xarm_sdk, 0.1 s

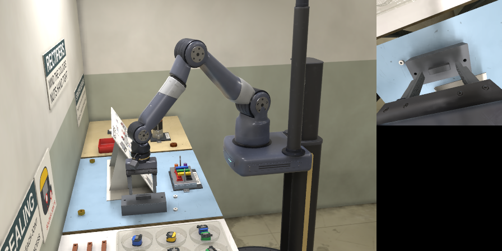R 531 187 79, 1 1 -100, 100 -2 1, 76. Base. Camera 560 1570 771, -14 -94 -31, -99 15 -2
arm.set_servo_cartesian([530.7, 186.9, 78.9, 179.6, -0.6, 88.7])
arm.set_gripper_position(587)
base.move(0.0, 0.0, 0.0)

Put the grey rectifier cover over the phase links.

arm.set_servo_cartesian([530.9, 186.2, 77.5, 179.6, -0.6, 88.7])
base.move(0.0, 0.2, 0.0)
